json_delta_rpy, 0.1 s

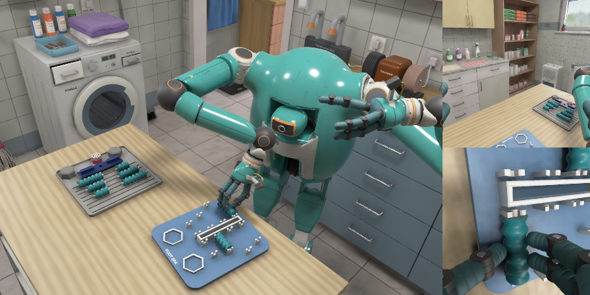R 411 -74 45, 42 -22 -88, 79 -39 47, 19, tips 0 -18 145, 12 18 146, -12 18 146. L 444 175 453, 46 -88 -7, -89 -46 -3, 126, tips 0 75 145, 12 -74 147, -12 -74 147. Base. Camera 1205 297 855, -73 -38 -56, -47 88 3

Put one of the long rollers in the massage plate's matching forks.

{"right": {"grip": 0.04, "thumb": {"thumb_x": 0.0, "thumb_y": -2.0, "thumb_z": 0.8}, "index": {"index_x": 0.0, "index_y": 2.1, "index_z": 1.2}, "middle": {"middle_x": 0.0, "middle_y": 2.0, "middle_z": 1.1}}}
